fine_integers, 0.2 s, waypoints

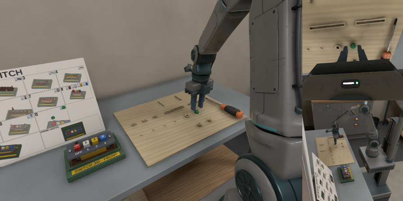R 445 -172 894, 0 0 -100, 0 -100 0, 31. Camera 14 280 1270, 77 -41 -49, -49 -87 -4
44491,-17248,89414,31389,-76,-4,3063

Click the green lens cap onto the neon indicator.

44530,-17335,89203,31389,-84,2,3063
